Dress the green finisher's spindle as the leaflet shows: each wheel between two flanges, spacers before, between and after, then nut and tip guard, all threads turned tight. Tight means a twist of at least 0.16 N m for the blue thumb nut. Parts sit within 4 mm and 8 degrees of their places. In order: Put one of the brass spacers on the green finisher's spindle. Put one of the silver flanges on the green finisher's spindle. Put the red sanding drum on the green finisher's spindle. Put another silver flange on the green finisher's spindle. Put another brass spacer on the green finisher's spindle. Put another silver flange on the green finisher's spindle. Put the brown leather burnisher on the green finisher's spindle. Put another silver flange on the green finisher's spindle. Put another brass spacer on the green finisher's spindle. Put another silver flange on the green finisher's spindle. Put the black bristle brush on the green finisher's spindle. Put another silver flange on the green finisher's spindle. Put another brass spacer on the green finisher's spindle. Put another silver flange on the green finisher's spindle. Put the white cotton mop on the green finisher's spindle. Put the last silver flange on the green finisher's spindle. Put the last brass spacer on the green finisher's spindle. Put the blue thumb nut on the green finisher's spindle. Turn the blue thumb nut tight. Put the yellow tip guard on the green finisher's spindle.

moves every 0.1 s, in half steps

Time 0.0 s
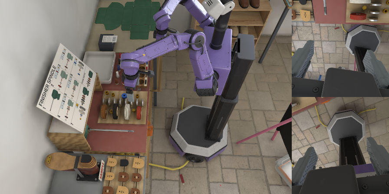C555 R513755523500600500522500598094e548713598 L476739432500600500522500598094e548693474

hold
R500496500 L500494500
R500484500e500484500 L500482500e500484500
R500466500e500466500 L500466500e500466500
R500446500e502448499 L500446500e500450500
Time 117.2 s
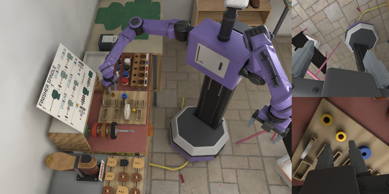C555 R431820496500600500574500567031e476742562 L605714362500600500427500568094e606668445

hold
hold
hold
R500516500
R500532500
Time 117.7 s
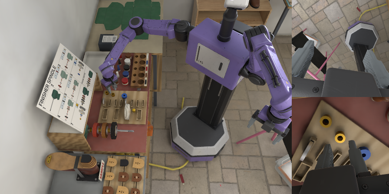C555 R431821496500600500574500567031e477742562 L605714362500600500427500568094e606668445

R500552500
R498560501
R500562500
R500554500
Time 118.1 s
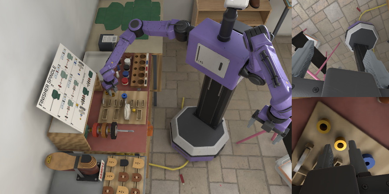C555 R431829496501600500574499567031e476745560 L605714361500600500427500568094e606668445

R500538500
hold
hold
R501502502499500502478
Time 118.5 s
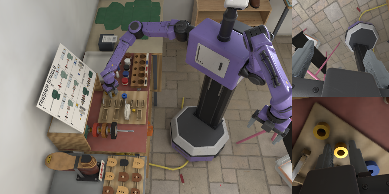C555 R431834496500600500574500567031e476746559 L605714362500600500427500568094e606668445

hold
hold
R500500500500500500500
hold
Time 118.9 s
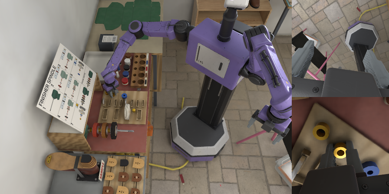C555 R431834496500600500574501567023e476746559 L605714362500600500427500568094e606668445

hold
hold
R500476500
R499450498499502504500
R502420493496504516500
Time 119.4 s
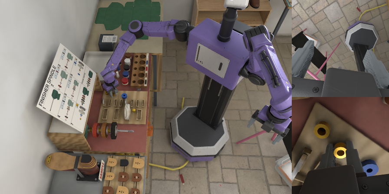C555 R431832496499600500574501567023e476745560 L605714361501600500427500568094e606668445

R506406486494508529500
R518406474492510540500
R530414460492510546500
R547432445493510548500
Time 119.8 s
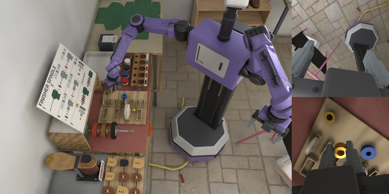C555 R432819494484599497576514564023e478740567 L605714362501600500427500568094e606668445

R560448431491512548500e499500498
R574464421490512546500e491512475
R582472413491512548500
R588476407491512548500
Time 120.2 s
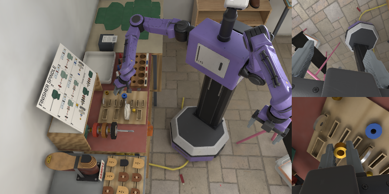C555 R443810481456590495572538557023e477741565 L605714362501600500427501568094e606669445

R590478406489512549500
R592478404489510549500
R592478406489510549500e483516364
R592476406489510551500e493512340
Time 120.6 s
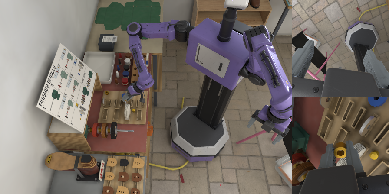C555 R455808468437577494564557552023e473744548 L605714362501600500427501568094e606669445

R593476408489512551500e506500322
R592478406489512551500e522488311
R588480405491512548500e543480305
R576486402491512548500e565482309
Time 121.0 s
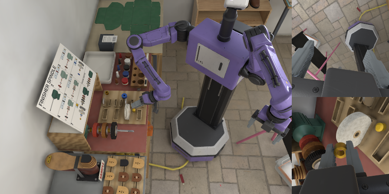C555 R471804452416554496547577544023e475743520 L605714362501600500427501568094e606668445

R563494399491512548500
R546504396491510548500
R530514392491510548500
R512524387489510549500
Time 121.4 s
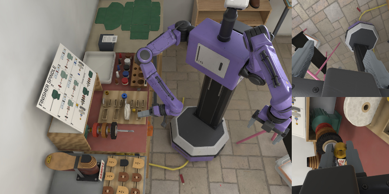C555 R479804435404530500527589538023e489743492 L605714361501600500427501568094e606668445

R501532384490510546500
R493532392491508542500
R491530409493506535500
R494522441496502524500
